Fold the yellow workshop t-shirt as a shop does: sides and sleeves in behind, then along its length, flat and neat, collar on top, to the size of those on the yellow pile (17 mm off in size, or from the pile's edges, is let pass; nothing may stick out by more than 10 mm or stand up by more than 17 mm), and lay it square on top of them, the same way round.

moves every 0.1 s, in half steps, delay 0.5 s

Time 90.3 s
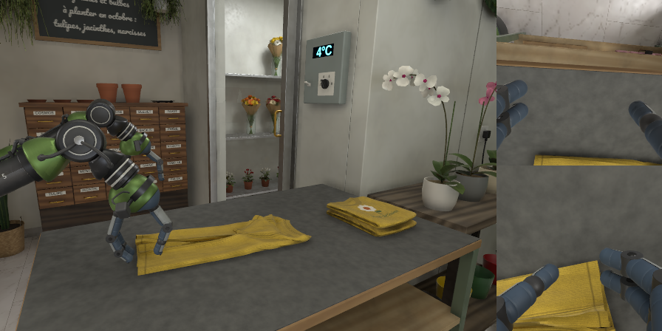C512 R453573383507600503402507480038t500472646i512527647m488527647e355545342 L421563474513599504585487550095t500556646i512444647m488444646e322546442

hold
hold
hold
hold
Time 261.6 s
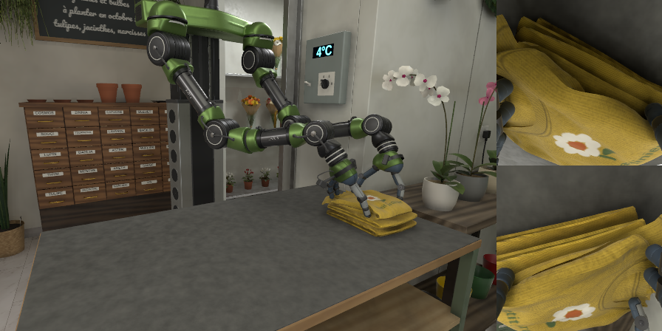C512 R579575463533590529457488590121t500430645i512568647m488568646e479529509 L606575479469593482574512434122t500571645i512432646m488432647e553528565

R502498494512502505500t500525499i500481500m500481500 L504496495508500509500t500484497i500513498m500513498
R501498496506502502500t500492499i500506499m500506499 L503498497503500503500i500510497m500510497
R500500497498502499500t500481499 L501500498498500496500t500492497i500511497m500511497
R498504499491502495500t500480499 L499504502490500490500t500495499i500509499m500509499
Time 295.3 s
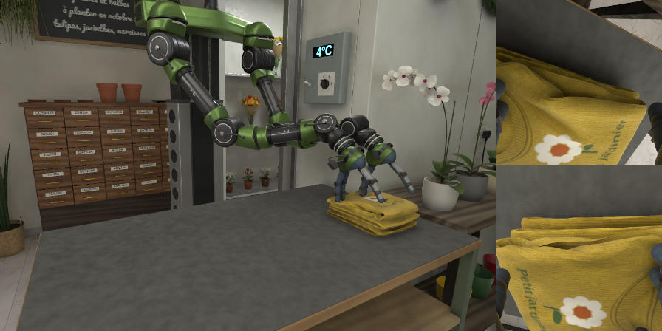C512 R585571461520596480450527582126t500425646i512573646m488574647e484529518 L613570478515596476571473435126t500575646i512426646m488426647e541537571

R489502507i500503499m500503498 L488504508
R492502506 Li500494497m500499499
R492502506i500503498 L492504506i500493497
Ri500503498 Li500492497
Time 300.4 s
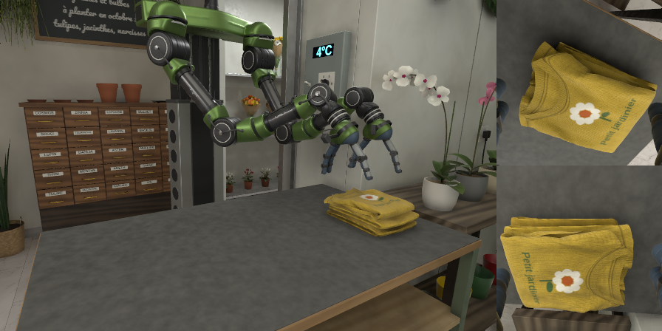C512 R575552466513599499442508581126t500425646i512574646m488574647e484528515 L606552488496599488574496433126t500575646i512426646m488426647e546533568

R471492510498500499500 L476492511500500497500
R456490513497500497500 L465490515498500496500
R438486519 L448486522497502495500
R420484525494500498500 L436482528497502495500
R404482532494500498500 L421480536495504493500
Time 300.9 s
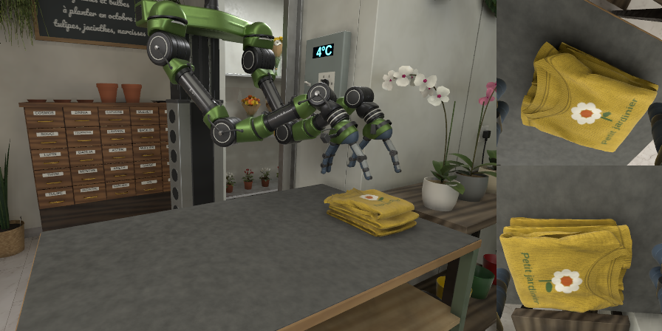C512 R575552466513599499442508581126t500425646i512574646m488574647e484528515 L606552489495599488575496433126t500575646i512426646m488426647e546533569

R390480537493500496500 L410480540495504493500
R380480539493500496500 L402480544494504492500
R375480540491500498500 L398482546494504492500
R372484540491500498500 L397482547494504492500
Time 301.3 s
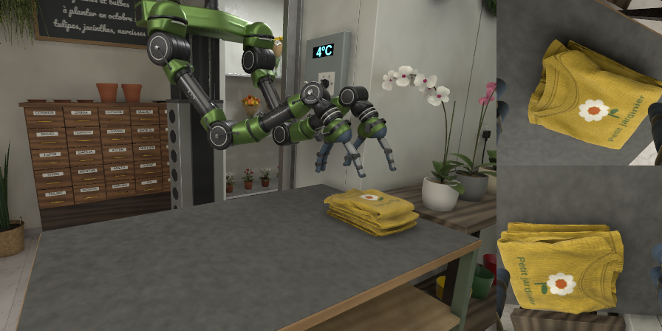C512 R570551467514599498442509581126t500425646i512574646m488574647e479531516 L601551491496599487574494433126t500575646i512426646m488426647e543536571

R373484541491500498500 L395486546494506492500
R373488541493500496500 L397488547494506492500
R376490541493500496500 L401490545495504493500
R384494537493500496500 L408492543495504493500
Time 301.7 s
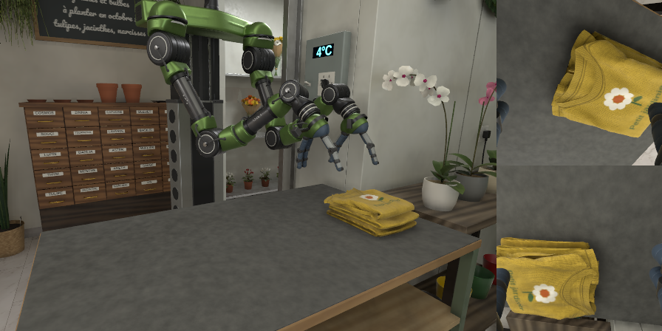C512 R554548472516599495442514581126t500425646i512574646m488574647e468540521 L588548496500599485573490432126t500575646i512426646m488426647e535541577

R397494534493500496500 L417494538495504493500
R415496528 L431496531
R431498524496500499500 L443498526497502497500
R450500516 L461498520497502497500
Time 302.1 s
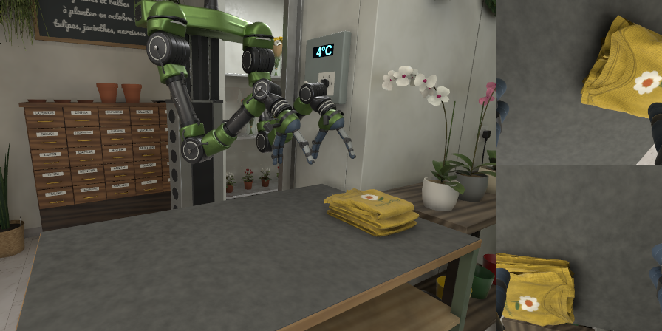C512 R534545478518598490443519580126t500425646i512574646m488574647e453546528 L572546503504598481570483431126t500575646i512426646m488426647e525546586

R467500512497502500500 L473500514
hold
R492498504 L492500504
R496498502
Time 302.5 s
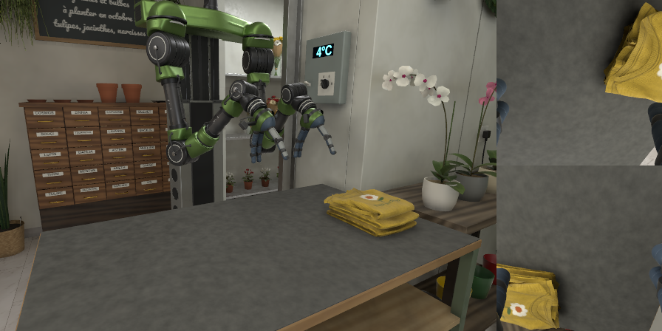C512 R518544483520597486443523579126t500425646i512574646m488574647e438550535 L559545509508597478568479430126t500575646i512426646m488426647e518549595

hold
hold
hold
hold
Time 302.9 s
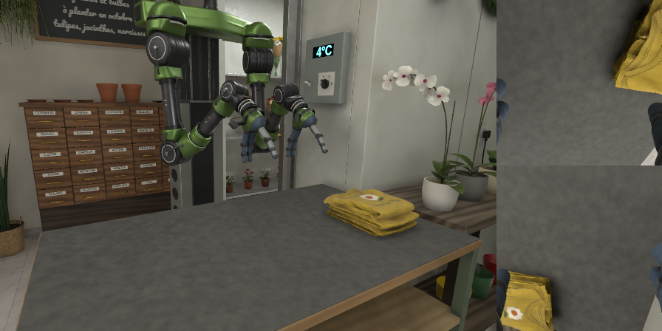C512 R511544485520597484444525579126t500425646i512574646m488574647e431551538 L554545511509597476567477430126t500575646i512426646m488426647e516550599

hold
hold
hold
hold
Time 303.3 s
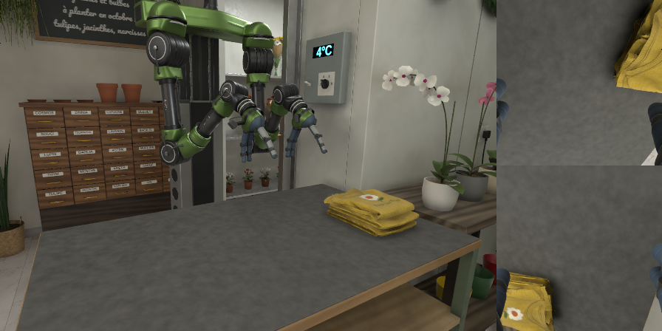C512 R511544485520597484444525579126t500425646i512574646m488574647e431551538 L553545511508597477567477430126t500575646i512426646m488426647e516550600

hold
hold
hold
hold
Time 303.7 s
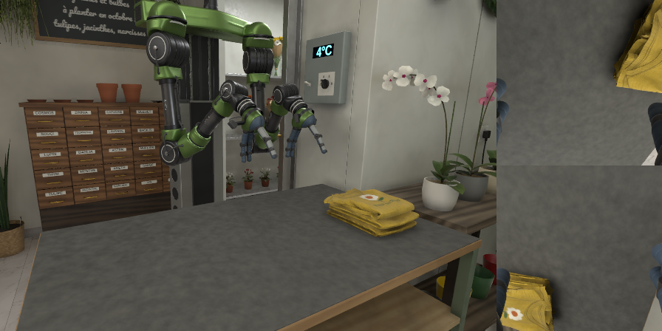C512 R511544485520597484444525579126t500425646i512574646m488574647e431551538 L553545511508597477567477430126t500575646i512426646m488426647e516550600

done
